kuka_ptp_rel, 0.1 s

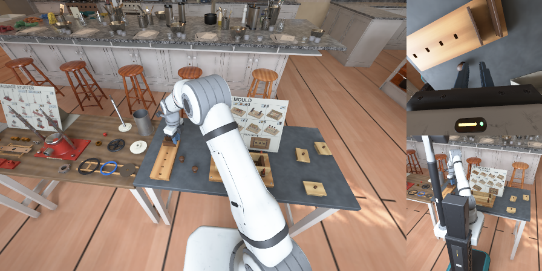R joints -34 46 84 -1 50 -35, 575 348 916, 0 -1 -100, 94 -34 0, 20. Torso joints 531. Base. Camera 4 157 1563, 69 6 -72, 8 -100 0

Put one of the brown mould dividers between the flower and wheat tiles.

PTP_REL {A1 -0.73, A2 2.80, A3 -4.71, A4 -0.02, A5 2.15, A6 -4.42}
